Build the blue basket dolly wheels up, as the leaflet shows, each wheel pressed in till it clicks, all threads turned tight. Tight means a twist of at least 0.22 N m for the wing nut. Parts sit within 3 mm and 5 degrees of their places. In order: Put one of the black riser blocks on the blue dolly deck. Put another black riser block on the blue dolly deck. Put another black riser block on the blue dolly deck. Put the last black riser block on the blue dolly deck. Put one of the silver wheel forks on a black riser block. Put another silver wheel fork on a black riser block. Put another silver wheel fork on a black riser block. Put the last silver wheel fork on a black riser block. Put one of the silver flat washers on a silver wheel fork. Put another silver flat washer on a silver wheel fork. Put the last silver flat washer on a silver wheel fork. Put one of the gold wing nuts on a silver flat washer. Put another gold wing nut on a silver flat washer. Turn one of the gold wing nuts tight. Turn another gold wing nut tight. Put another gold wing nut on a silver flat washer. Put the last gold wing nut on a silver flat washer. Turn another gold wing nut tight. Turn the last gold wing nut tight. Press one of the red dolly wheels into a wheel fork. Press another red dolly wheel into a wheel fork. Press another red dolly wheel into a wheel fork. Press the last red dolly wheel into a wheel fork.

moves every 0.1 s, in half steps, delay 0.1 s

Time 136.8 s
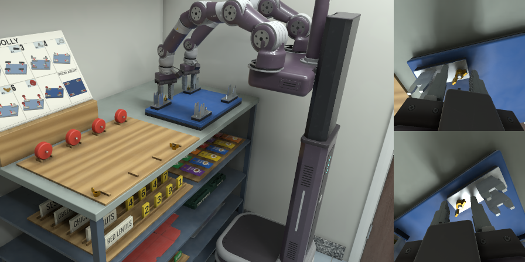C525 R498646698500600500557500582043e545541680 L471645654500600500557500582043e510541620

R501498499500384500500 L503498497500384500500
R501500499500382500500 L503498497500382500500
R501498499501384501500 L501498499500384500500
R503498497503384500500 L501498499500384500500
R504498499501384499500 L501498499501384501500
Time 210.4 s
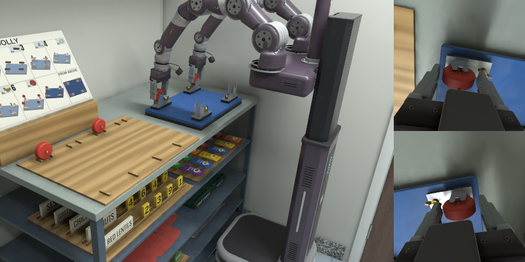C525 R505639711491599505551500586073e553530685 L463638641491599505551500586074e509531610

R501474499 L503482497
R496452496 L501462499
R484428490 L500440500
R465432479500500500505 L489436508500500500505
R438462463500502500500 L470450524
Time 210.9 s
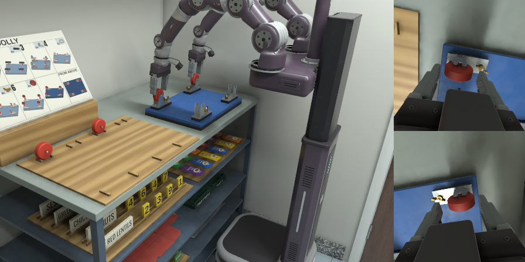C525 R501625709491599505551500586076e554523682 L462626642491599505551500586078e511524609

R429488463500502500504 L463472531500500500500
R445500473 L469492525
R469500483 L482498516
hold
hold
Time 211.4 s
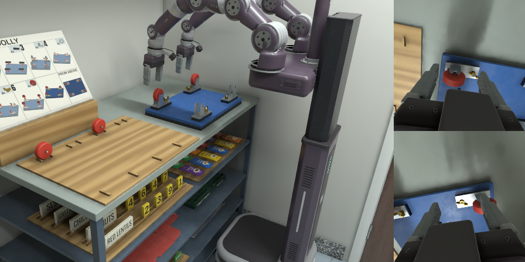C525 R488624703491599505551500586080e548528678 L455623648491600505551500586079e509528611

R504496499
R501498499
B500502500
B500507500
B500514500
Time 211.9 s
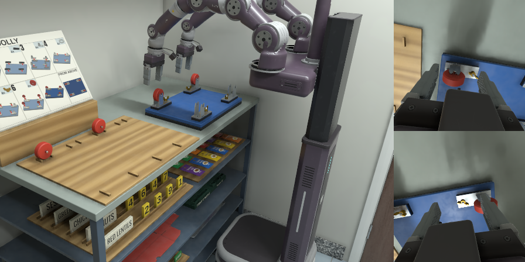C525 R488624702491599505551500586080e548528677 L455623647491599505551500586079e508528610

B500521500
B500529500
B500536500
B500542500
B500547500
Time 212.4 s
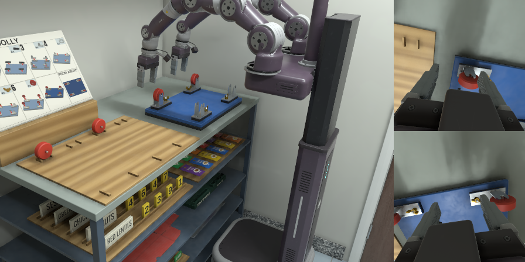C525 R480624687491599505551500586080e539528662 L446623632491599505550500586079e499528595

B500552501
B500557501
B500561500
B500565500
B500568500
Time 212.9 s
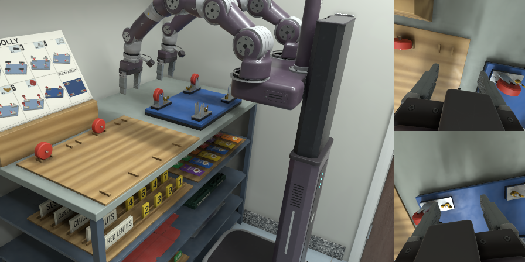C525 R465624663491599505551500586080e523528634 L432623607491599505550500586079e483528567

B500569500
B500570501
B500570501
B500569500
B500569500
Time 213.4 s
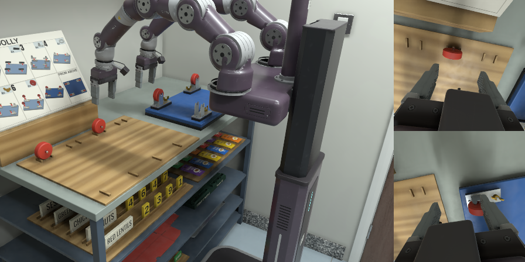C525 R445624629491599505551500586080e503528601 L412623573491599505550500586079e463528534

B500567500
B500564501
B500560501
B500556500
B500550500
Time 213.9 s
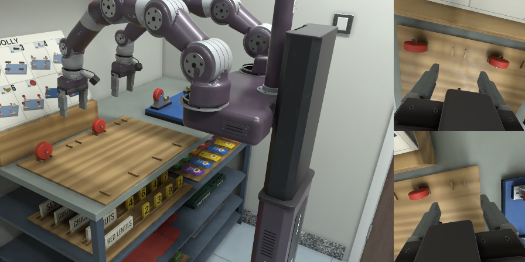C525 R427624598491599506551500586080e485528571 L394623542491599505550500587079e446528504

B500545500
B500539500
B500533500
B500527500
B500519500
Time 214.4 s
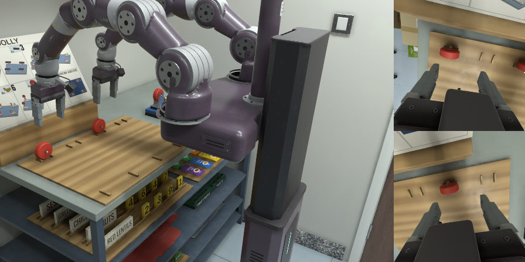C525 R415624577491599506551500586080e475528553 L382623522491599505550500586079e435528486

B500511500
B500505500
hold
hold
hold
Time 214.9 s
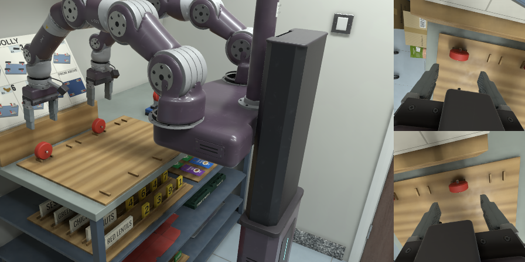C525 R414624575491599505551500586080e473528551 L381623520491599505550500586079e434528483

hold
R500512497 L500512497
R499530499 L499528499
R497554500 L496552501
R494572500 L494572503500502500500
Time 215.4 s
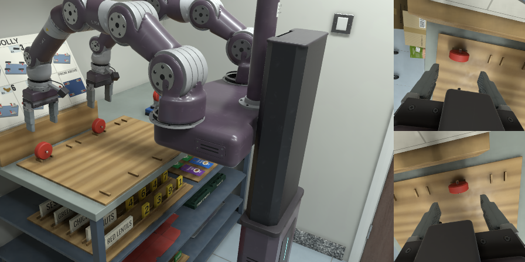C525 R413631575491599505551500586080e472534551 L380630520491599505550500587079e432533484

R494574500 L496574501
R496566501 L496566501
R499560501 L496560501
R499550501 L499552501
R499536501 L500538500
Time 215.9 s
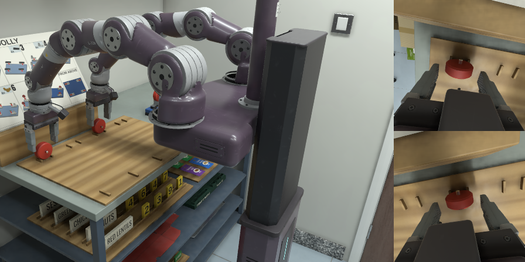C525 R411648576491599505551500586080e469550552 L378647520492600505551500586079e429550486

R500522500 L500520500
R503508500 L501508499
R503502500
L503496500
hold
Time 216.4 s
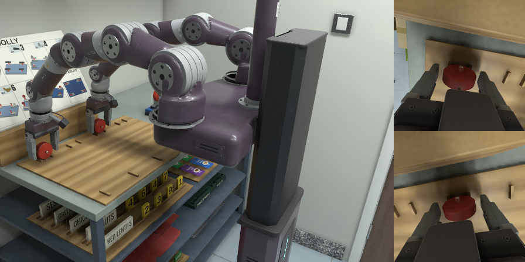C525 R411653576491599505551500586080e469554552 L378652520491599505551500586079e429553486

hold
hold
R503496497500500500472 L501498499501500501474
hold
L503498497500500500500
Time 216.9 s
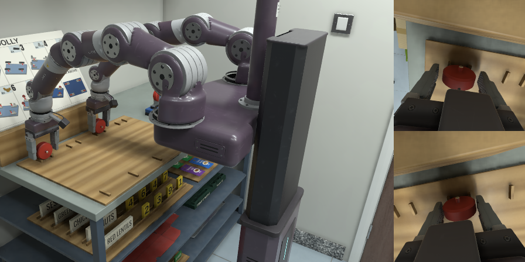C525 R411652576491599505551500586059e469554552 L378652521491599506551500586059e429553486

L504498499
R504488499 L504488499
R506470497 L504472499
R507442496500500500490 L507444496500500500490
R511414494 L511416494
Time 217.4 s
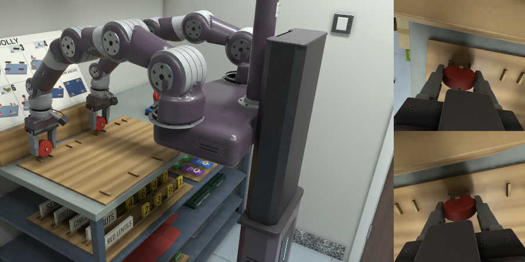C525 R411646575491599505551500586058e469547552 L378646520491599506551500586059e430546485

R517396494 L514398492
R525394492 L520394489
R547418487 L537416478
R581460485 L564454459
R603488482 L584484445
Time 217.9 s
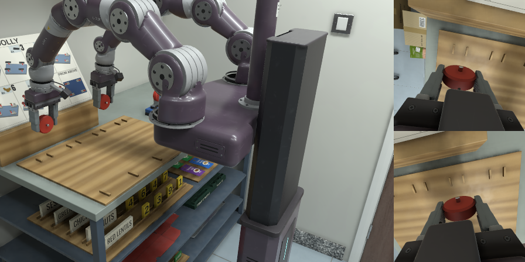C525 R425625572490599505551500586058e477522550 L389624513491599506551500586059e437522481

R610496481 L594494441
R610498484 L594496441
R608498484500498497500 L589498442
R593500483 L575500451
R567500488 L555500465499498499500
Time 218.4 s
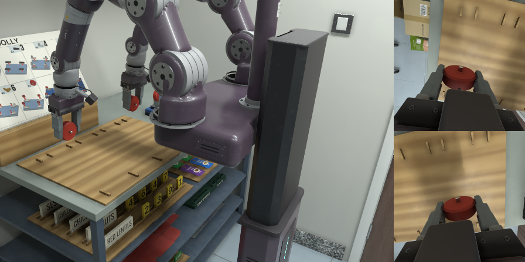C525 R451624568491599505550500586058e490508549 L410623500490599506551500586059e447508474

R540500495 L533500479
R517500497500500500500 L513500490
L503498497
R501498499
hold
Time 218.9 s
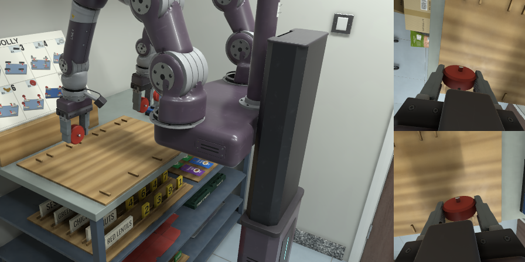C525 R455625567491599505550500586058e492507549 L414624497491599505550500586059e449507474

B500498500
B499494500
B497487500
B496479500
B495472500
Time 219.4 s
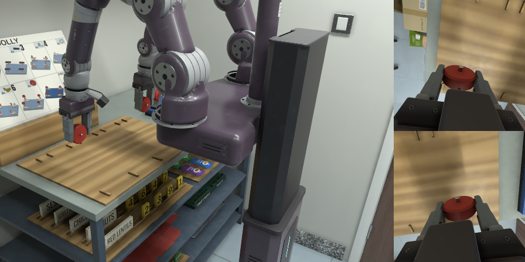C525 R459624571491599506550499586058e496507553 L417624501491599505550500586059e452507478

L507496504 B494465500
B493459500
B492454500
B491450500
B491445500
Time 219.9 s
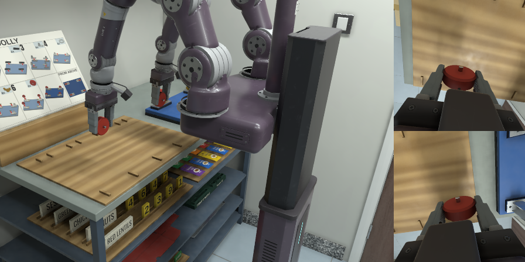C525 R474624589491599506550500586058e511507571 L433624519491599505550500586059e468507496

B490440499
B489437499
B488434500
B488432500
B488432500
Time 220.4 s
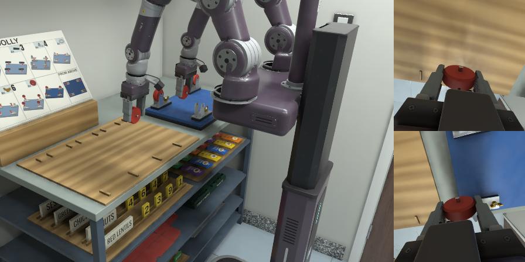C525 R498624617491599505550500586058e534507598 L456623547491599505550500586059e491507523

B488431500
B488431500
B488432500
B488433500
B489436499
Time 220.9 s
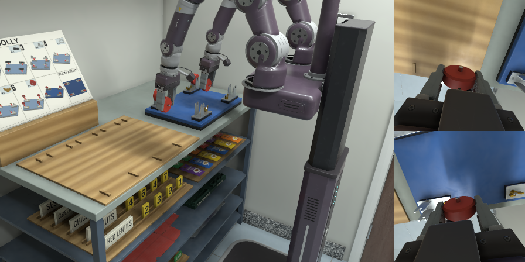C525 R525625650491599505550500586058e559507628 L484623579491599505550500586059e516507553

B489439499
B490443500
B491447500
B492452500
B493458500
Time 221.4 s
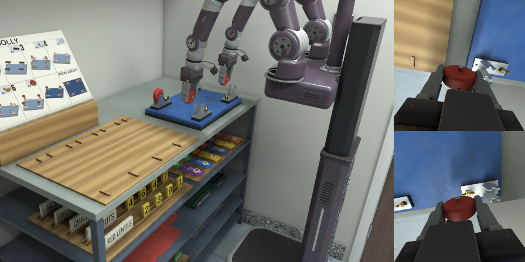C525 R545625673491599505550500586058e580507652 L503623603491599505550500586059e536507577

B493464500
B494470500
B496477500
B498484500
B499491500
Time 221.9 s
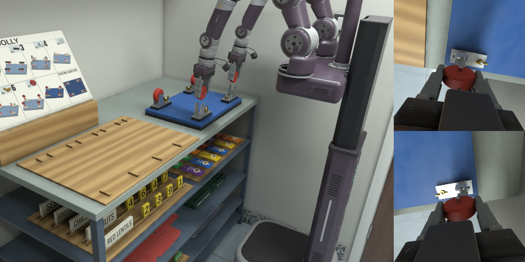C525 R554625683491599505550500586058e590507664 L512623613491599505550500586059e546507589

hold
hold
hold
hold
hold
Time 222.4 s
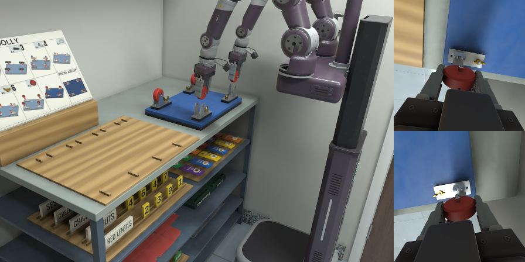C525 R554624683491599506550500586058e590507664 L512623613491599505550500586059e547507589

hold
hold
hold
R499508499 L499508499
R496518501 L494518500
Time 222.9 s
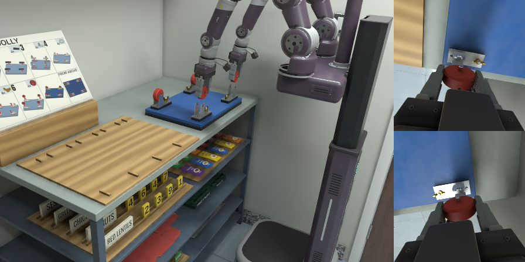C525 R553626683491599505551500586058e590507664 L512625613491599505550500586059e546507590

R497526503 L493526501
R499528501 L494530500
R500524500 L499526499
R501518499 L503520497
R501510499 L504510499
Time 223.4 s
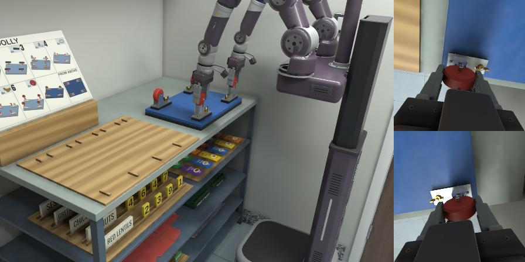C525 R553633684491599505551500586058e586513666 L511632613491599505550500586059e543513591

hold
R504498499500502500500
hold
hold
R500510500 L501512499
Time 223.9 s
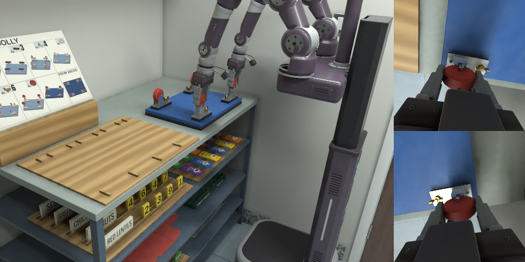C525 R553633684491599505551500586058e586513666 L511633613491599505550500586059e543513592

R500524500 L501524499
R501530499 L501530499
R501530499 L501528499
R501524499 L501524499
R501522499 L501520499
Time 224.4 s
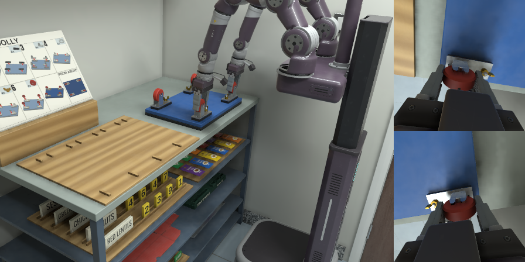C525 R553639684491599506551500586058e583518668 L511639613491599505550500586058e540519593

R501524499 L501520499
hold
hold
R501510499 L501506499
R501496499 L503496497
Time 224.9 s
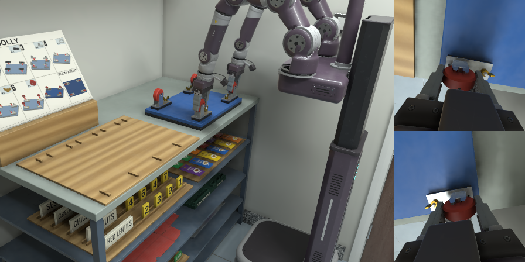C525 R553639684490599506551500586058e584519667 L511639613491599505551500586058e540519593

R503494497 L503494497
hold
hold
hold
L501502499
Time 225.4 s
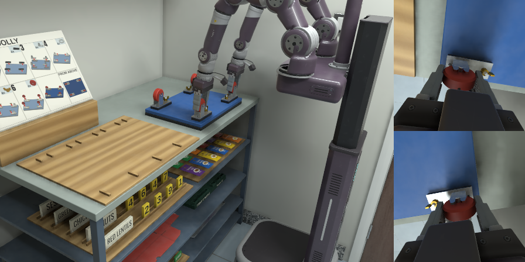C525 R553639684491599506551500586058e584518667 L511638613491599505550500586058e540518593

L501508499
L501514499
L503520497
L503526497
L503532497
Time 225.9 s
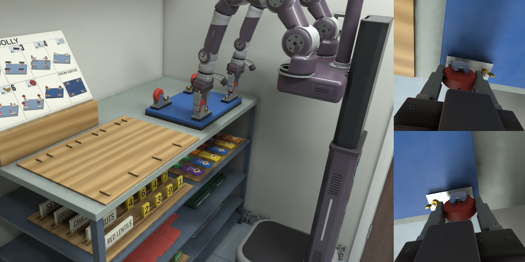C525 R553639684490599506551500586058e584518667 L510639613490599505550500586058e540519593

hold
hold
L503514497
L503498497
L503494497
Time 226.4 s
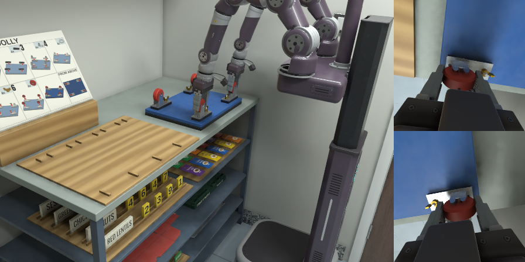C525 R553639684491599506551500586058e584518667 L510639613490599505550500586058e540519593

hold
hold
R501494499500500500515 L503494497499500499516
hold
hold
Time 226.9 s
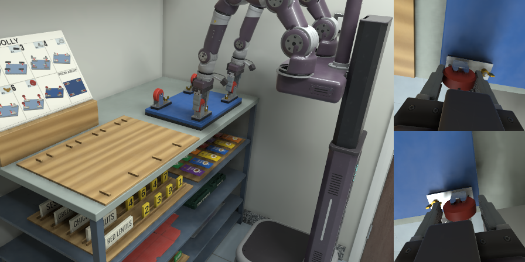C525 R553638684490599506551500586073e584517667 L511638613491599505550500586074e540518593

R504500499
R503492500 L501490501
R501474499 L501474501
R501448499 L501448499
R503420497 L503418497
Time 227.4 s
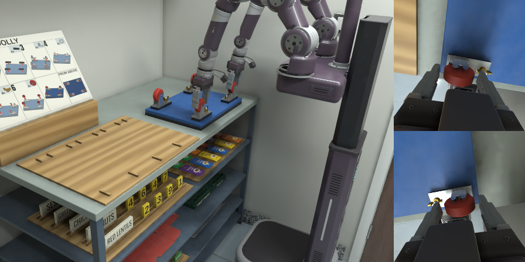C525 R552633684491599506551500586073e587513666 L510632613491599505550501586074e543513592

R504404499499500499503 L503402497
R504400499 L504398499
R504418499496500493518 L504416499496500493520
R504448496492500483500 L504448499492500483500
R501476499492500483500 L501476499492500483500
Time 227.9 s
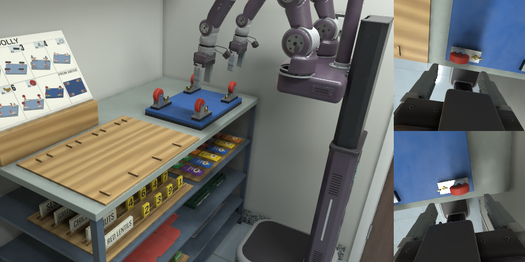C525 R554610683496600502551500586094e595499662 L511609613496600502550500586094e550499586

R500494500494500492500
L501496499
L506496497
hold
hold
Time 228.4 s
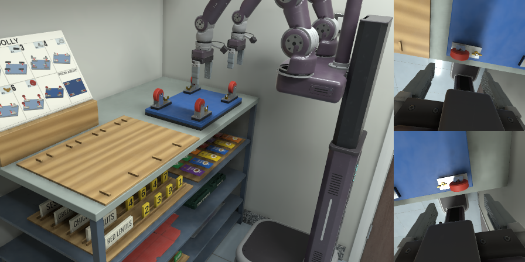C525 R554609683500600500551500586094e595499662 L512608612500600500551500586094e550499586

hold
hold
hold
hold
hold
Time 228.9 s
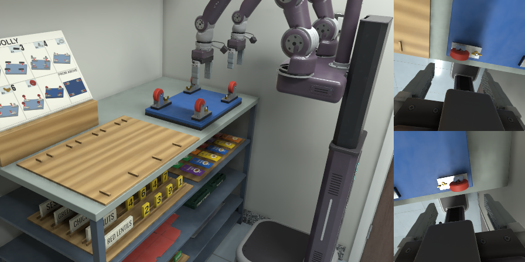C525 R553610683500600500551500586094e594499662 L511608613500600500551500586094e550499586

hold
R501498499
hold
hold
hold
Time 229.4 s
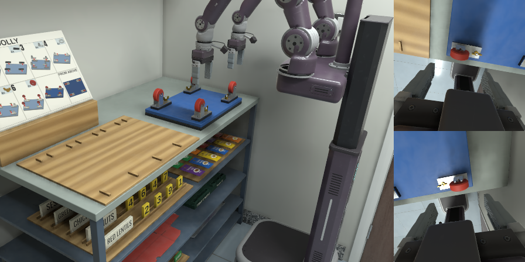C525 R553609683500600500551500586094e594499662 L511608613500600500551500586094e550499586

hold
hold
hold
hold
hold
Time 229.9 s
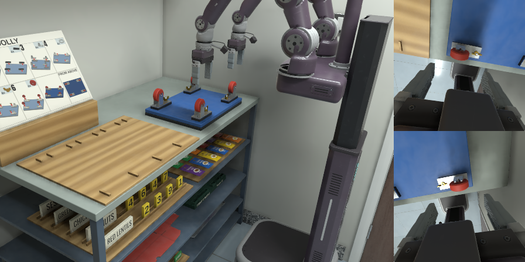C525 R553609683500600500551500586094e594499662 L511608613500600500551500586094e550499586

done
